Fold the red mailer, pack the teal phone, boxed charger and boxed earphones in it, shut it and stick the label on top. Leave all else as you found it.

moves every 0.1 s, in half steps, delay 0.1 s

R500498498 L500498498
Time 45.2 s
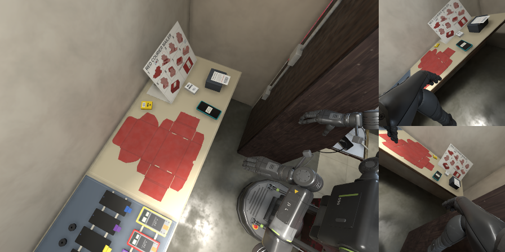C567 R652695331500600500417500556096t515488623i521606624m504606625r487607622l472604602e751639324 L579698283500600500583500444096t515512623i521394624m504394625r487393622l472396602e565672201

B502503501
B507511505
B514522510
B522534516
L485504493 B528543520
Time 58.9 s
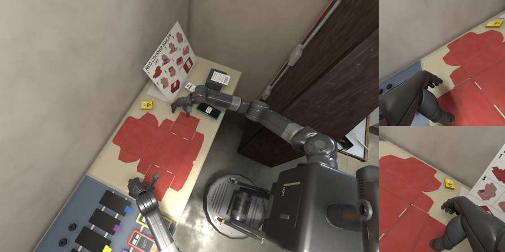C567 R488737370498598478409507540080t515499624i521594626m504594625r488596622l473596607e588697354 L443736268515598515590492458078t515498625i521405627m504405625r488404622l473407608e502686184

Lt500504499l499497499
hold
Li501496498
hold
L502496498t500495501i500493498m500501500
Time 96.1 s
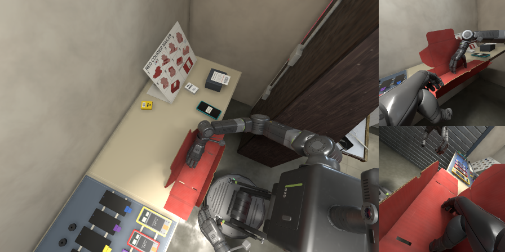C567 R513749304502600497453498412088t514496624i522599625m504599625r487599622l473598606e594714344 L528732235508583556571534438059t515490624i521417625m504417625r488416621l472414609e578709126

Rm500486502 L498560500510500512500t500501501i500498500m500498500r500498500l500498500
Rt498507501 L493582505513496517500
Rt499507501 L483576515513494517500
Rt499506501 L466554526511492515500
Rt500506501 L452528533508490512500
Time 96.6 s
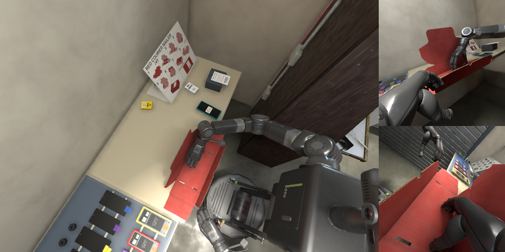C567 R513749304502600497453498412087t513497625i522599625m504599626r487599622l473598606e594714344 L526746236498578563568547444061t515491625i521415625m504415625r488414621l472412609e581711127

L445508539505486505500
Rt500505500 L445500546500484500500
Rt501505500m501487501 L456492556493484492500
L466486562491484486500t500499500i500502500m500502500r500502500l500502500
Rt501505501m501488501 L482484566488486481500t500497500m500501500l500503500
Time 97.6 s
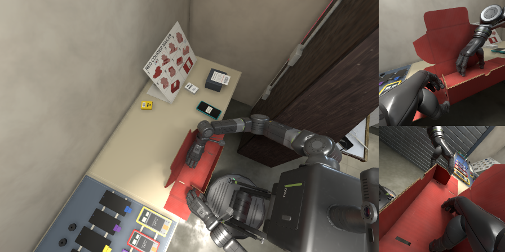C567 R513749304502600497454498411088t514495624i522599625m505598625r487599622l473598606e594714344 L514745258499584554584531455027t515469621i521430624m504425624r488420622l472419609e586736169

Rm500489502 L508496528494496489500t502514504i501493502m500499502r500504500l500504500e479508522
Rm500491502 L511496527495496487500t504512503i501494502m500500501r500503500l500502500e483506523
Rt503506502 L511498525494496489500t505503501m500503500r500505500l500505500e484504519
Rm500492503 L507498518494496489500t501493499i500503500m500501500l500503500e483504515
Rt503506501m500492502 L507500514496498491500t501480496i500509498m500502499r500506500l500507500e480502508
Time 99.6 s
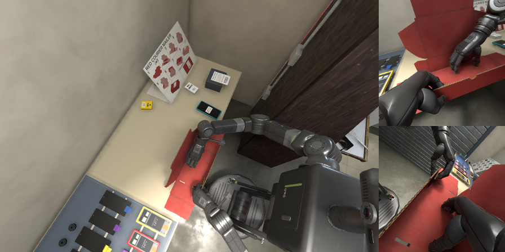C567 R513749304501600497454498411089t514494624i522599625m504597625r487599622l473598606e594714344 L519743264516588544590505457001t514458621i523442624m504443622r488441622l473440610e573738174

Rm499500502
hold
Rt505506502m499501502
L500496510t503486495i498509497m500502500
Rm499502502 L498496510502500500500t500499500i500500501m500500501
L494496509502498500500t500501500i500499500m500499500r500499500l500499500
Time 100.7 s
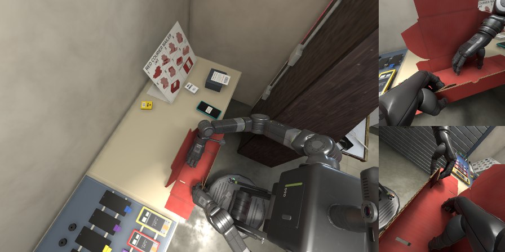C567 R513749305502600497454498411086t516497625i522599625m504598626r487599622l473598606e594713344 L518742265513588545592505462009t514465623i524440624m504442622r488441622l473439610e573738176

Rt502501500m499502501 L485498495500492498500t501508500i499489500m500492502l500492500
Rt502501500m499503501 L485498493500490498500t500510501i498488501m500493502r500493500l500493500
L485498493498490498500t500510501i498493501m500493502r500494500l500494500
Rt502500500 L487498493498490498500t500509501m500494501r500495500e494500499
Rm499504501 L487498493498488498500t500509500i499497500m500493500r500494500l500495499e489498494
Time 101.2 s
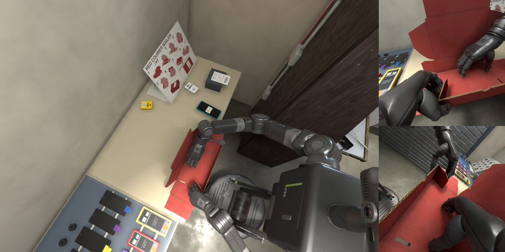C567 R513749305502600497454498411087t516496625i522599625m504598625r487599622l473598606e594713344 L515742263511588546595504469040t515482624i522424625m504429625r488427622l473425610e573738176

Rt501500500 L486498491498484498500m500495500e489498492
Rt501499500 L484498488500484498500t500506499i500496500m500494500r500495500l500494500e495498495
L484496487500488500500t500503500l500496500
L481494476500496502500t500505500i500495500m500494500r500494500l500494500
Rm499505502 L476490460501504506500i500497500
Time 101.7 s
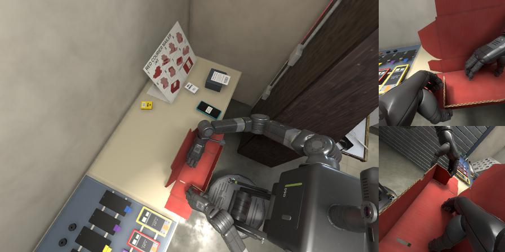C567 R513749305502600497454498411087t516496625i522599625m504598625r487599622l473598606e594714344 L512741259506588547598504480058t515492624i521419625m504420625r488420622l473417609e571738174

Rt501499500 L456486446507510504500t500502500
L427478440517512497500t500497500
Rm499506501 L387472444532514486500t500496500
Rt501499500 L352466457543514478500t500496500
L335466478548512475500
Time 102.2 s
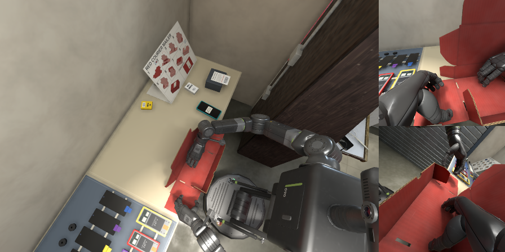C567 R513749305502600497453498411087t516496625i522599625m504598625r487599622l473598606e594714344 L497736248513581557596504472059t515491624i521417625m504417625r488416622l473415609e563733161

L345474506545508479500
Rm499507501 L365496539538502483500
Rt500499500 L384524568529496490500
Rm499508501 L399544581522494492500
L418552579515492495500
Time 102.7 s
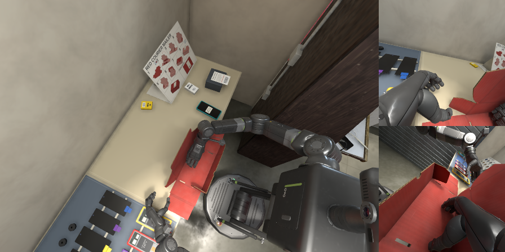C567 R513749305502600497453498412087t516496625i522599625m504598625r487599622l473598606e595714344 L461734256525554580595501469058t515490624i521417625m504417625r488416622l473415609e538727172

Rt500498499m499508501 L440546561511494496500
Rm499509501 L470528537
Rt500497499
L499504506498498500500
Rt499497500m499509501
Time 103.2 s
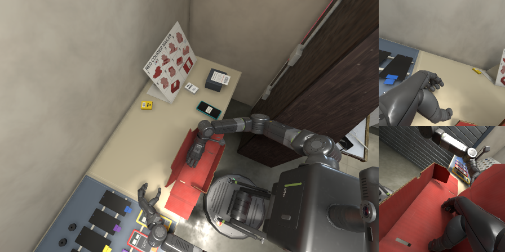C567 R513749305502600497453498412088t516496624i522599625m504598625r487599622l473598606e595714344 L453740264524550583596500472058t515490624i521417625m504417625r488416622l473415609e534726181

hold
Rt499498500m499510501
hold
Rt499497499
Rt499496499 L500502502
Rm499510501
Rm499511501
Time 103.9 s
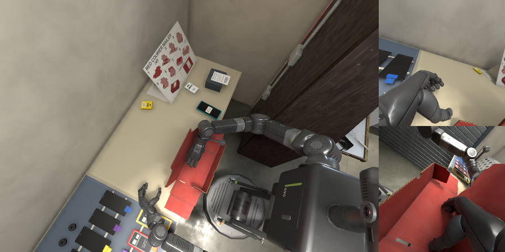C567 R513749305502600497453498412087t515496625i522599625m504598625r487599622l473598606e595714344 L454740264524550583596500473058t515490624i521417625m504417625r488416622l473415609e534726181

Rt499496499
Rt499496499
L499502506
L513508525
L531516549
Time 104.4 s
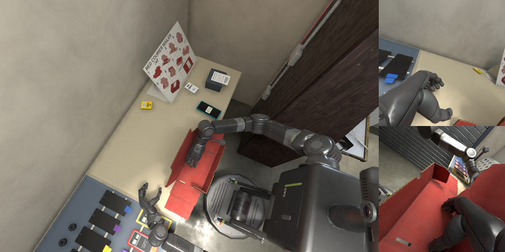C567 R513749305502600496453498412089t515495625i522599625m504599625r487599622l473598606e595714344 L454740264524550583596500473058t515490624i521417625m504417625r488416622l473415609e534726182

L538518553
Rm500511500 L533514540
Rt500496499m500512500 L539508508
L554508485500500498500t503506501
Rt499496499 L552498458t501505500i500498500m500498500r500498500l500498500
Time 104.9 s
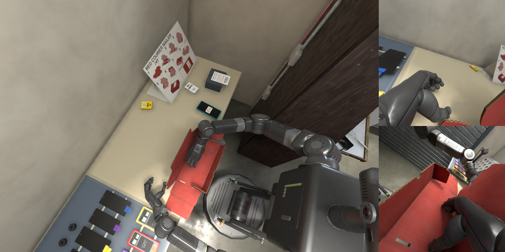C567 R513749305501600496453497412089t515495625i522599625m504598625r487599622l473598606e595714344 L463743271524550583596500472056t515488624i521417625m504417625r488416622l473415609e541730182

Rm499512500 L553496454t500504500
L557496473500502500500t500504500
L560498496500504500500e548514484
L559500523500506500500
Rt500497499 L553500538500506498500t500499500i500503500m500502500r500502500l500503500
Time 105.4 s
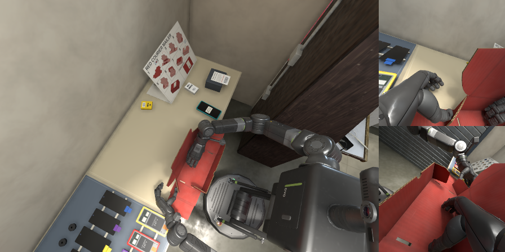C567 R514749305501600496453498412090t515494624i522599625m504599625r487599622l473598606e595714344 L476742264524550583596500472061t515492624i521415625m504415625r488415622l472413609e551733175

L543502548500508498500t500496500i500502500m500501500r500503500
L532502552500510500500t500487499i500506500m500503500r500505500l500505500
L519502545500510500500t501476497i500512499m500506499
Rt500498500 L511502535500508500500t502471494i499516498m500509499r500505500l500505500
L505502524t503473493i499516498m500511499l500503500
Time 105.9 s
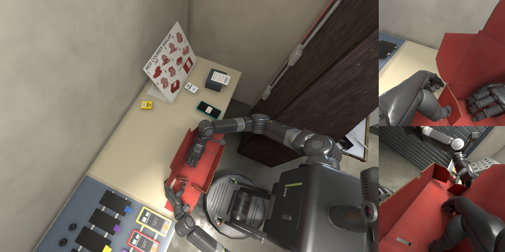C567 R514749305501600496453497412091t515494624i522599625m504599625r487599622l473598606e595714344 L486742274529550581594500466044t515480624i521422625m504419625r488419622l472418609e555735179

L502502519500504500500t500511502i500497501m500500501r500502500
L501502516500504500500t499514504i501496501m500498501r500504500l500504500
Rt500498499 L499502514500506500500t499509504i501498501m500498501r500506500l500505500
L498502512t501492498i500503499m500502499r500502500l500501500
L498502510500504500500t500503501i500501500m500502500r500502500l500502500
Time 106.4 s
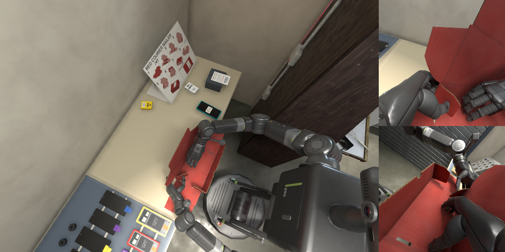C567 R514749305502600496453498412090t515494625i522599625m504599625r487599622l473598606e595714344 L488742279533550580593501462034t515475624i521427625m504424625r488425622l472424609e553735182

L500502510i500502500m500504500r500504500l500504500
L498502508500504500500i500498501m500506501r500505500l500505500
L498502508m500504500r500505500l500505500
Rt500499500 L498502508m500505500r500505500l500505500
L500502510498502498500m500505500r500505500l500505500
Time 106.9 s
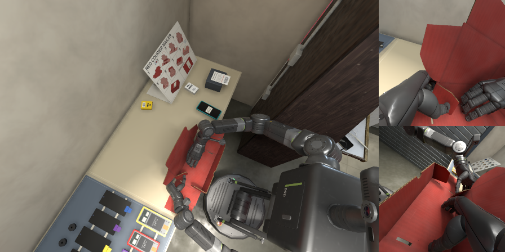C567 R514749305501600496453498412091t515494624i522599625m504600625r487599622l473598606e595714344 L488742280535550579591501459033t515477625i521428625m504430625r488431622l472429609e552735182

L500502510m500506500r500506500l500506500
L500500510500504500500m500507500r500505500l500505500
L502502511t501486497i500507499m500502499r500502499l501500500
Rm499511500 L504502511t503472492i500515497m500504498r500499500l500498500
Rt501500500 L506502511498504500500t504462485i499520494m500508496r500499500
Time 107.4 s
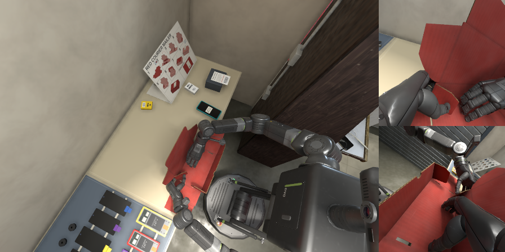C567 R513749305502600496453497412091t515494624i522599625m504599625r487599622l473598606e595714344 L488742281536549579591501458024t515472624i521431625m504435625r488437622l473436609e551734183

Lt503474489m501510495r500503499l500499500
Lt501486494i499518494m501514495r500505498l500503500
Rt500501500 Ll500504500
L504500509t501486494i500519494m500515495l500505500
Lt501484493i500519493m500515494l500504500
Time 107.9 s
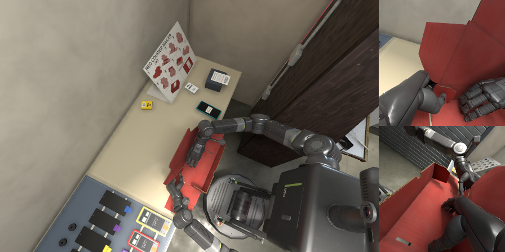C567 R513750305502600496453498412091t515494624i522599625m504599625r487599622l473598606e595714344 L488742281536549579591501458001t516455619i520438624m504439624r487439621l472437609e551734183

Rt500501501
hold
Rt500502501m498511501
hold
R510526502t500499500i499502501m499511501r500503500l499503498
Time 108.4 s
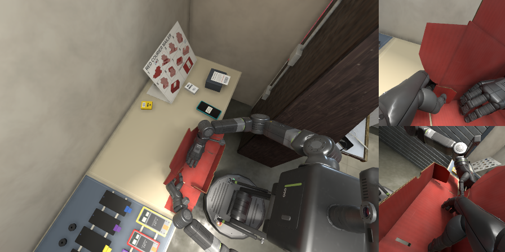C567 R513750305502600497453498412092t515493625i522599625m504602625r487599622l473598606e595714344 L488742281536549579591501458001t516455620i521439624m503440625r488439620l472440609e551734183

R518516502504506493500m499509500
R525494499506516491500t500497499i500503500m500509500r500505500l499505497 Lt500485493
R528460494511526486500t502495498i500502499m501505500
R523426486518538483500m502501500
R518404481522548482500m501493500 Lt498488495i499515494m501512494
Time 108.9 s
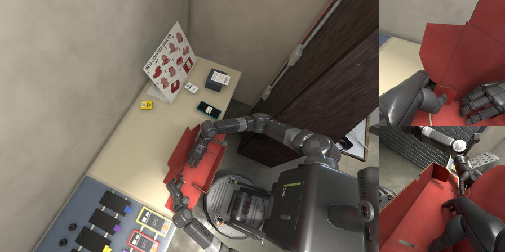C567 R517748305506600499445502416096t515492624i521602625m503614625r487604622l472599605e598714346 L488742283537549579590500457001t517456620i522439624m503441624r488440620l472440609e551734184

R521418476518558483500t500499500m501491500 Lt498489495r500501500
R529446471509562488500 Lt497495499i499512496m501510495r500500501
R536472467503566495500
R540486464500568498500 Lt497491496i499514494m501511494r500501500
R539494461500570502500 Lt498486494i499515494m501511494r500503499
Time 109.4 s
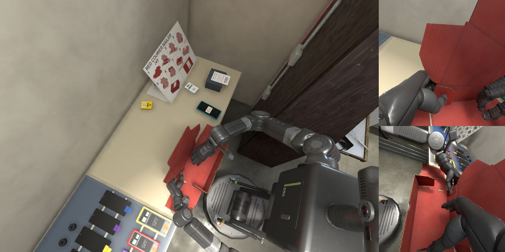C567 R524732299518598504412518455096t515489623i521600626m504605625r487605622l472600605e596712346 L489742283537549579590500457002t516458622i521440624m504442624r488440621l472440609e551734184

R533502460499572506500 Lt499482492i499516493m501512494
R525516460500572510500 Lt497489496i499513495m500510495
R518536461501570516500 Lt497493497i499511495m500509495
R513550468502560521500 Lt497491496i499512495m500510494
R505562477503546525500 Lt497488494i499514494m501511494
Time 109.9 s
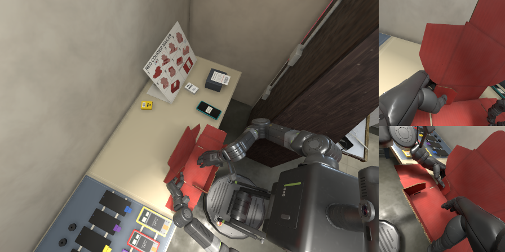C567 R530736289509599494401510512096t515489623i521600626m504605625r487605622l472600604e602723336 L489743283537549579590500457002t516458621i521440624m504442624r488443620l472440609e551734184

R497564487504530521500 Lt497488495
R495562495503516515500 Lt496493498i499511496m500509496
R494552501 Lt497497499i499508497m500508496
R495542505502502502500 Lt497499500i499506498m500507497
R495530505t500505501i500502499r500496500l499500500 L500500498t499499500i500503499m500504498
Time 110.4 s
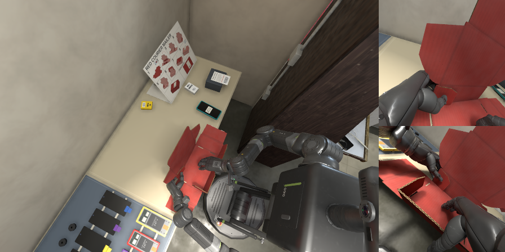C567 R529748287496600496405497530096t515489623i521600626m504605625r487605622l472600604e610728332 L489742282537549579590500457002t515459622i521440624m504442624r488443620l472440609e551734184

R497520504t500510503m500499501r500494500l500499501 Lt500499500i501500500m500501500
R495518503t500518504i500497501m500497502 L501500496t501499499i500499500m500499500r500499500l500499500
R493518505498500491500t500528503i500492502m500494502 L501500496t501500499i500498500m500498500r500498500l500498500
R493518505496500489500t501537499i500485502m500491502 L499500496t501499499i500500499m500501499r500500499l500499500
R493518505497500487500t501531497i500485502m500492502 L499500496t500500499i500500499m500501499r500500499l500499500
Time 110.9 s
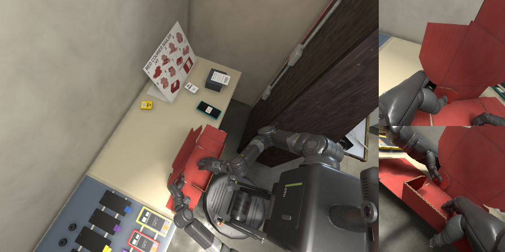C567 R528750287492600497405494530070t515512627i521595627m504599624r487599622l472599605e611728331 L490742282537550578590500457007t515461622i521438624m504439625r487440621l472439609e551734183

R493518505495498485500t501522494i500486501m500491501r500497500l500498501 L499498494t500505500i500496500m500496499r500495500l500495500
R491520506t501522494i500486500 L499498494t500514502i500488501m500489500r500489501l499488500
R491520506495500485500t501523494i500486500m500491501r500497500l500497501 L497498493i500491501m501492500l500491500
R491522506495500483500t501525493i500484499m500489501r500496500l500496502 L497498493t500518502i500490501m501490500r500489501l501490500
R491522506t502532488i500474495m500478499r500492500l500494503 L498498491t500512501i500496500m500496500r500496500l501495500
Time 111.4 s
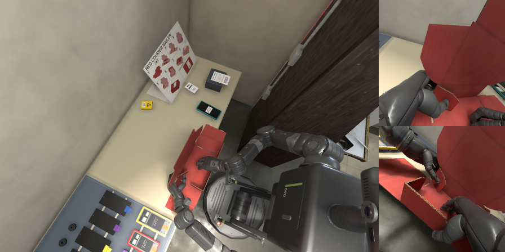C567 R526750288494600496405495530062t516518626i521592627m504597624r487596622l472597606e610728331 L490742280537550578590500457027t515472623i521429625m504431625r487431621l472429609e552734182

R492522507495500483500t501524493i500479497m500481500r500488500l500489503 L496498489i500495501m499494501r500494500l500493500
R495522505496500481500t500516496i500486499m500486501r500488500l500489502 L495498485t500502500i500497500
R495522505t500510498i500495500m500493501 L493498482t500503500i500496500m500495500r500495500l500494500
R497524505t500508498i500499500m500495501 L492496478t500503500i500496500m500496500r500496500
Rt500507499i500501500 L489494475t500505500i500495500m500494500r500494500l501495500
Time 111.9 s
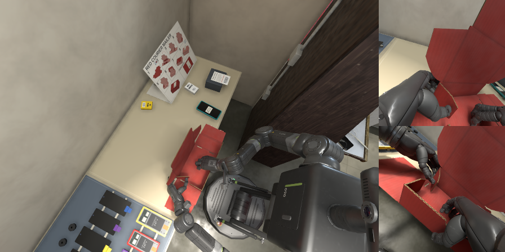C567 R524750288497600495405499530057t516512625i521581625m504587624r488581622l472583610e607727331 L490741276537550578590500457048t515485624i521421625m504422625r487422621l472419609e552734178

Rt500506500i500503501m500498502 L478486461t500504500l500496500
Rt499505500 L460476436
Rt499504500i500504501 L452472418500500502500
L454478419499500504500
Rt499504500m500499502 L466488428497500514500
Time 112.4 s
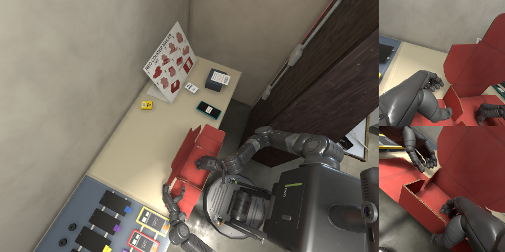C567 R524749288498600495405500530058t516510625i521580625m504586624r488581622l472583610e606727331 L483737263537550578590501457057t515489624i521417625m504417625r487417621l472415609e548731169

Rt499503500i500505501 L475496433494502529500
Ri500506500 L486496438492504549500
L495496438490506569500e544500456
Rm500500501 L503498439489506583500
L506500440487508593500
